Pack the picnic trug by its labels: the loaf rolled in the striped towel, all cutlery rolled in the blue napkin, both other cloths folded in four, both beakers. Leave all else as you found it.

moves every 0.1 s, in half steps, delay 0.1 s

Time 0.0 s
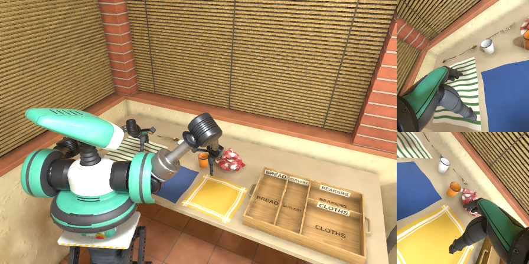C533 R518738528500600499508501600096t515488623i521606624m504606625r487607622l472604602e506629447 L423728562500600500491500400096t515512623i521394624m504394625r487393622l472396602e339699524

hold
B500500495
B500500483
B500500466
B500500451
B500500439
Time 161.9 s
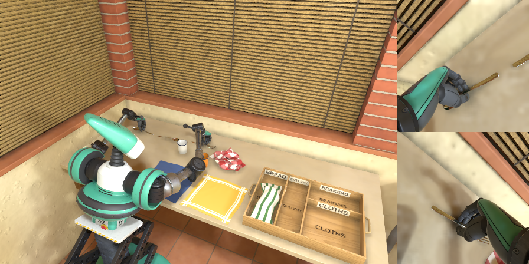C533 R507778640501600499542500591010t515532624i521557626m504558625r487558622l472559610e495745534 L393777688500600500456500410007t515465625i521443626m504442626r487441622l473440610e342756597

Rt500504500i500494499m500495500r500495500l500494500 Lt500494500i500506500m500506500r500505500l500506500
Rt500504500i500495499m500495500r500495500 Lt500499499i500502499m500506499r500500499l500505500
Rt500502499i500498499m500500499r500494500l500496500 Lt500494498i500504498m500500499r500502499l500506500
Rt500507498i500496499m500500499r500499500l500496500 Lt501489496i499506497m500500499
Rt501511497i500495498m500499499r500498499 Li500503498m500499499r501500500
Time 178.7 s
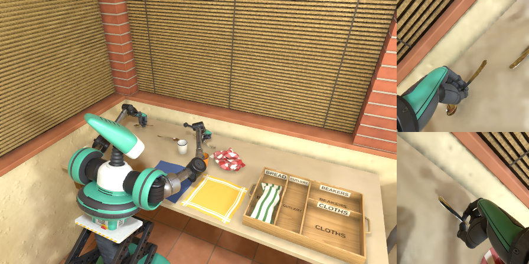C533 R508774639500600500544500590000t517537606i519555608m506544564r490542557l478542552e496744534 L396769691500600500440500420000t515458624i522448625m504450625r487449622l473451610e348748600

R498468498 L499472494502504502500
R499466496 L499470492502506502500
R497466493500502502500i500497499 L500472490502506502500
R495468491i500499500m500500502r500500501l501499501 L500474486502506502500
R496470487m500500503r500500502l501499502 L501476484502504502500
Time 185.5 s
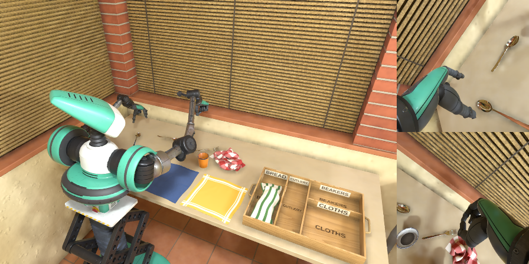C533 R502712624500600501544499590000t517540606i519552607m507544568r490542560l478541555e483701526 L395745673493599508428500431095t515509624i523402627m506396626r491462569l479463564e340716583

hold
Ll500500499
Lt500499501i500499500m500502500r500499499
L498500498500502500500l500499499
L497502495500506500500i500501501m500502500r499499498l500499498
L495506493502512500500t500495502i500503501l500499498
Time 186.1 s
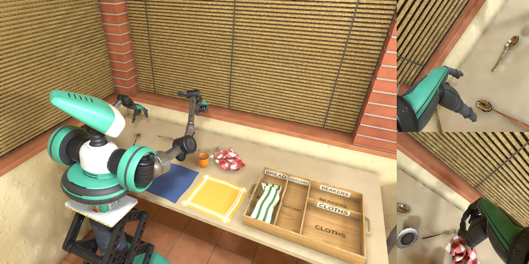C533 R502712624500600501544499590000t517540606i519552607m507544568r490542560l478541555e483701526 L395745673493599508427500431096t515511623i523396625m506395626r491460567l479462561e340716583

L495508491502514500500m500501500
L493510491502516500500t500496501i500503500m500504500
L491510491502518500500t500496500i500502500m500504500
L492512489500520500500m500504500
L492512489500520500500t499496500i501500499m500505500
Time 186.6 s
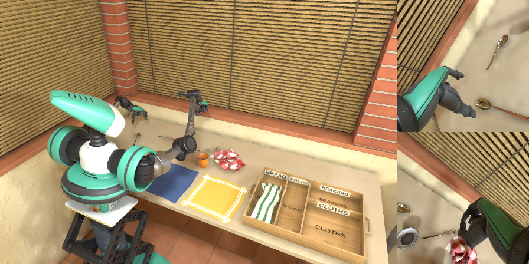C533 R502712624500600501544499590000t517540606i519552607m507544568r490542560l478541555e483701526 L394747671494599510419501441090t516505625i523403627m506399625r490460566l479461560e338718582

L494512489502520500500t500496500i501502498
L494512489502520500500t500496500i501494498m500505500
L492512489500520500500t500496500i500491498m500505500
L492512489500518502500t500496500m500505500
L492512489502518502500t500496500i500496499m500505500
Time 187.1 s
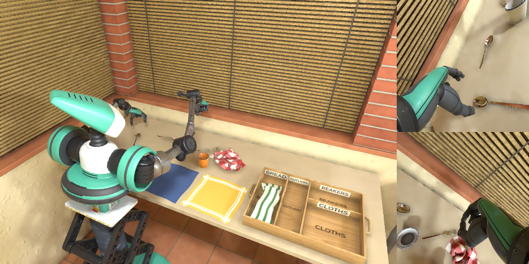C533 R502712624500600501544499590000t517540606i519552607m507544568r490542560l478541555e483701526 L392751668496599512409501458081t515499625i524398625m506406625r490460566l479461560e335719581

L491512491502520500500t500496500m500505500
L491510491502520500500t500496500m500505500
L492512489500520500500t500496500m500505500
L492512489500520500500t500496500m500505500
L494512489502518500500t500495500m500505500
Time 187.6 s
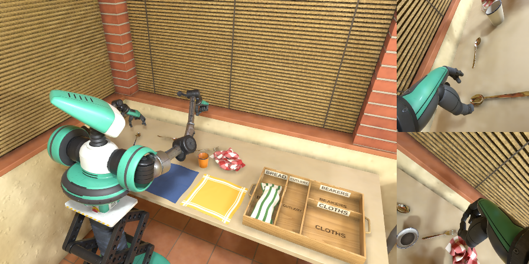C533 R502712624500600501544499590000t517540606i519552607m507544568r490542560l478541555e483701526 L390754666497599514404501473074t515493625i524396625m506413625r490460566l479461560e334720581

L494512489502518500500t500497500m500505500
L494512489502520500500t500495500m500505500
L491518491500520500500t500492500m500505500
L494526489500518502500t500490500m500505500
L494536489500516502500t500491500m500505500
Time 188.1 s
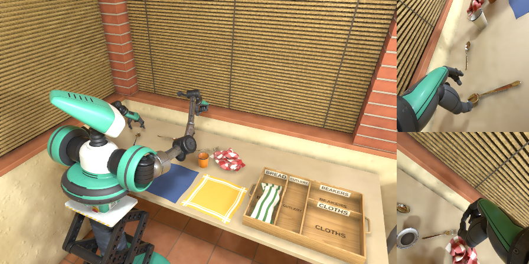C533 R502712624500600501544499590000t517540606i519552607m507544568r490542560l478541555e483701526 L388758663499599516400501491063t515486625i524396625m506421626r490460566l479461560e334721581

L495540491500516500500t500497500m500505500
L495540493500514500500t500498500m500505500
L497534493500510500500t499498500m500505500
L497526493500508500500m500505500
L499518496500506500500t500498500
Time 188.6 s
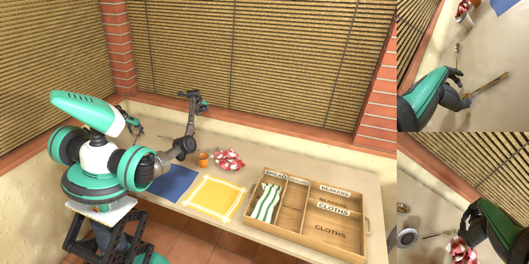C533 R502712624500600501544499590000t517540606i519552607m507544568r490542560l478541555e483701526 L387768661501599515400500504050t515478625i524396625m506430626r490460566l479461560e335722580

L498510498t500497500
L500504498t500497500
Lt500500499i500503501m500501500
Lt500496499i500506502m500503499r500500499l500500499
Lt500499500i500506501m500501500r500500501l500499500
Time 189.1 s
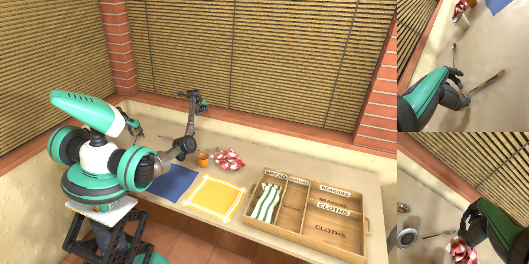C533 R502712624500600501544499590000t517540606i519552607m507544568r490542560l478541555e483701526 L387770660501599515400500506046t515475625i524397625m506432625r490460566l479461560e336723580

Li500510500m500499500r500500501l501500500
Li500509499l500500501
Li500508499m500499500
Li500510500
Li500512500
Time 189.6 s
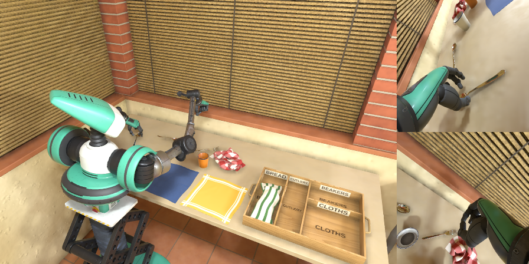C533 R502712624500600501544499590000t517540606i519552607m507544568r490542560l478541555e483701526 L387770660501599515400500506038t515474625i524411626m506432625r490460566l478461560e335723580

Li500512500
Li500511500
Li500505500m500501500
Lt500495499i500500499m500503500r500500499l501500499
Lt500499500i500505500m501500500
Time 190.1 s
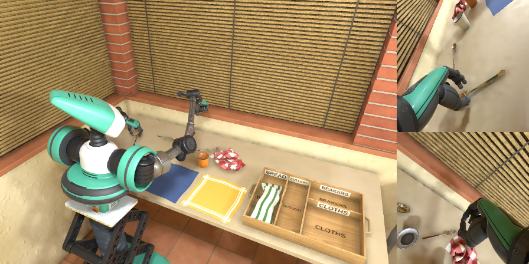C533 R502712624500600501544499590000t517540606i519552607m507544568r490542560l478541555e483701526 L387770660501599515400500506029t515474625i524427626m506433625r490460566l478461560e335723580

Lt500498500i500503500m500501500
Lt500495499i500505500m500502499r500499498l500500498
Lt500502500i500503500m500499500r500500501l500500501
Lm500498500r500500501l500500501
hold
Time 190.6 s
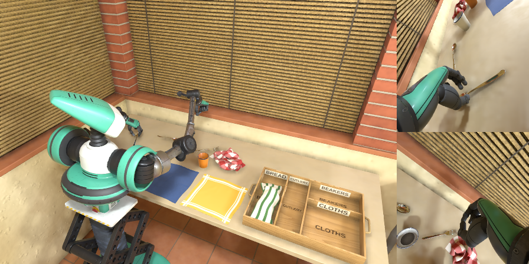C533 R502712624500600501544499590000t517540606i519552607m507544568r490542560l478541555e483701526 L387770660501599515400500506023t515471624i524432625m507434625r490460565l479461559e335723580

hold
L500500500
L500504500
L500510500
L500516498
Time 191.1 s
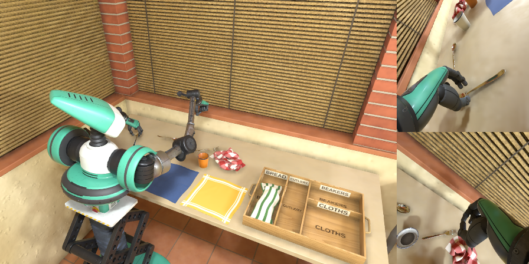C533 R502712624500600501544499590000t517540606i519552607m507544568r490542560l478541555e483701526 L387771660501599515400500506026t515474624i524433626m506432625r490460566l479461560e336723580

L500518498
L502520498502502500500
L502518498
L500514498
L500510500
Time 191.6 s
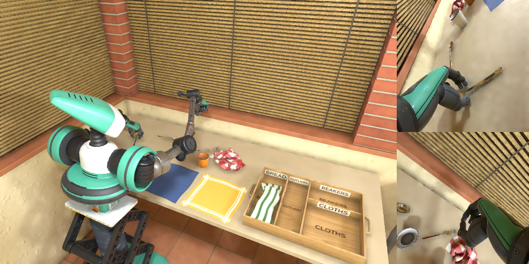C533 R502712624500600501544499590000t517540606i519552607m507544568r490542560l478541555e483701526 L387776660501599516400500507026t515474624i524433626m506432625r490460566l479461560e337724579

L500506500
hold
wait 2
Lt500495500i500505500m500505500
hold
Lt500495500i500506500m500505500
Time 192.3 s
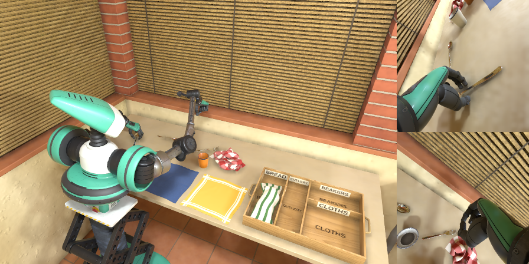C533 R502712624500600501544499590000t517540606i519552607m507544568r490542560l478541555e483701526 L387777660501599516400500507019t515470624i524436626m506436625r490460566l479461560e337724579

Lt500496500i500506500m500505500
Lt500496500i500506500m500505500
Lt500496500i500506500m500505500
Lt500496500i500506500m500505500
Lt500496500i500506500m500505500
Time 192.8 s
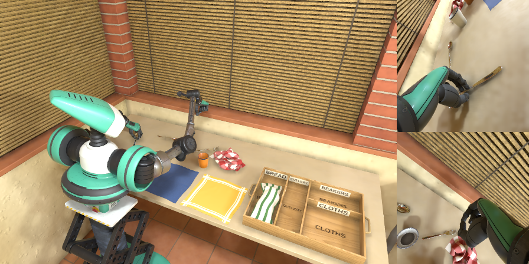C533 R502712624500600501544499590000t517540606i519552607m507544568r490542560l478541555e483701526 L387777660501599516400500507007t515465624i524444626m506443625r490460566l479461560e337724579

Lt500496500m500505500
Lt500499500m500501500
Lt500494498i499504498m500502498r500500499l500500499
Lt501490497i498505498m499503498r500500497l501500497
Li499504498
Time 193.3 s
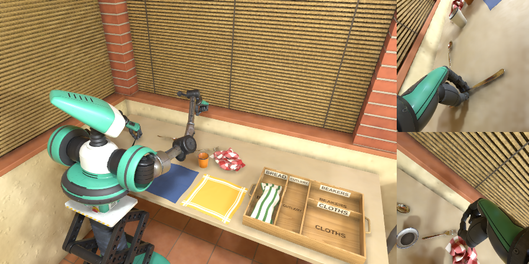C533 R502712624500600501544499590000t517540606i519552607m507544568r490542560l478541555e483701526 L387777660501599516400500507001t515463625i524449626m507446625r490460566l478461559e337724579

Li499503499m499505498r500500497l501499497
Li499504499m500503499r500500497l501500497
Lt500498499i499503499m500501500l500500498
Lt500499499r500500497l500500498
Lr500499498l500499499
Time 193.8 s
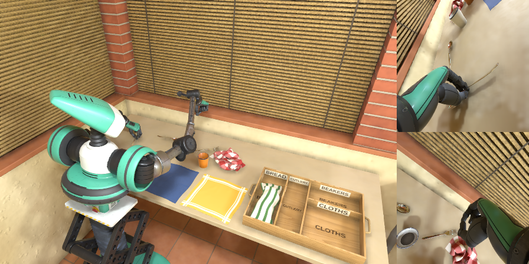C533 R502712624500600501544499590000t517540606i519552607m507544568r490542560l478541555e483701526 L387777660501599516400500507000t515460623i523450625m506449624r490460561l479461555e337724579

hold
L500496498r500499500
L500492498l500500501
L500488500r500499501
L500486500
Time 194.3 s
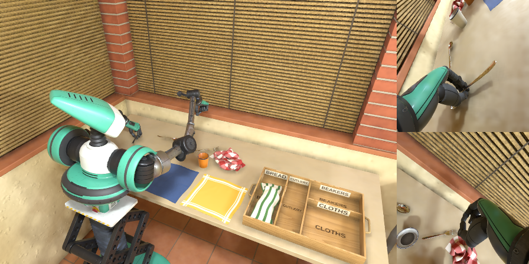C533 R502712624500600501544499590000t517540606i519552607m507544568r490542560l478541555e483701526 L388776660501599516400500507000t515460623i523451625m506449624r490459560l478460554e337724579

L500486498
L500486498500498500500
L498488500
hold
hold
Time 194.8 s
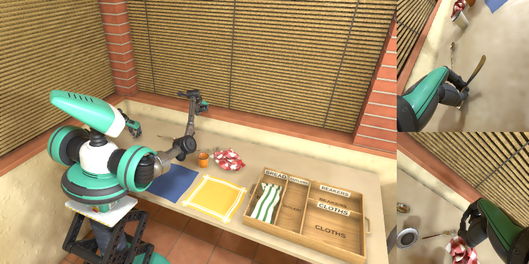C533 R502712624500600501544499590000t517540606i519552607m507544568r490542560l478541555e483701526 L387773660501599516400500506000t515460623i523451625m506449624r490459561l478460555e336724579

Li500501500
hold
hold
hold
hold
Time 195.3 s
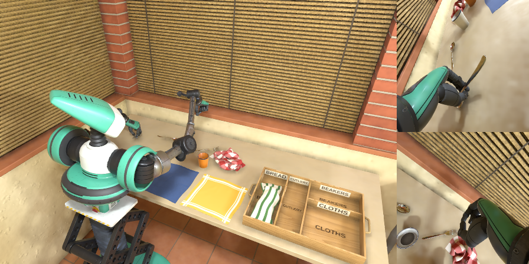C533 R502712624500600501544499590000t517540606i519552607m507544568r490542560l478541555e483701526 L387773660501599516400500506000t515460623i524450625m506449624r490459561l478460555e336724579

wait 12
L500504498
L500510498
L500514498
L500512500498502500500
L500512500
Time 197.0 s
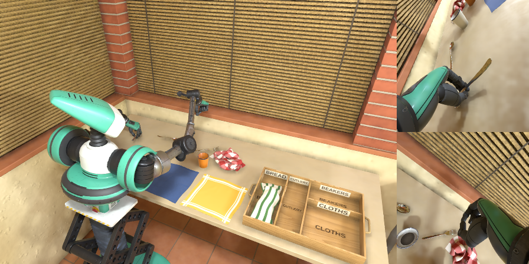C533 R502712624500600501544499590000t517540606i519552607m507544568r490542560l478541555e483701526 L388775660501599516400500506000t515460623i524450625m506449624r490459561l478460555e336724579

L500510500
L500508500
hold
hold
hold
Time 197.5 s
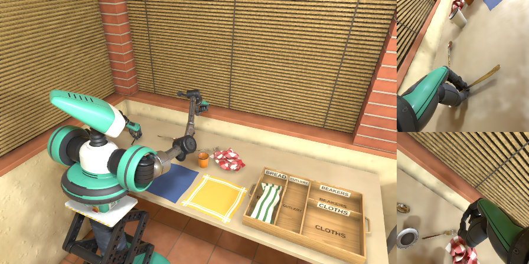C533 R502712624500600501544499590000t517540606i519552607m507544568r490542560l478541555e483701526 L387777660501599515400500507000t515460623i524450625m506449624r490459561l478460555e337724579

Lt500501500i500498500m501497500
Lt500512502i503484503m501485502r500500502l500500502
Lt500525502i501474502m500478502r500501505l501502503
Lt500527501i500474500m500476501
L500500498i499480498m500481499r500501503l501501503
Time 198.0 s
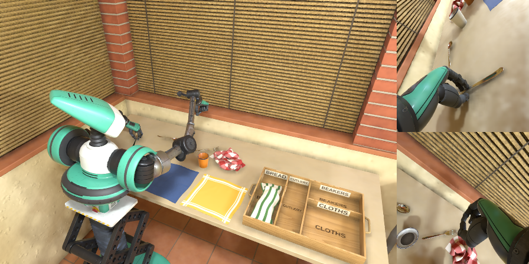C533 R502712624500600501544499590000t517540606i519552607m507544568r490542560l478541555e483701526 L388777660501599515400500507019t515471625i525438627m507436626r490459563l478460557e337724579

Li499487498
Li499494499
hold
hold
hold
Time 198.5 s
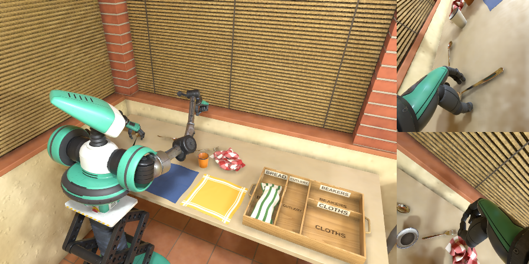C533 R502712624500600501544499590000t517540606i519552607m507544568r490542560l478541555e483701526 L388777660501599515400500507058t515490625i523416625m507417625r490460566l479461559e337724579

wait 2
R500500500 L500498500
R500506500e495510505 L500496500e492506501
R500516500e495522507 Le488516502
R500526500e497534508 L500498500e485526504
R500528500e501538508 Le487532506
R500532500498500502500e500544510 Le485538506
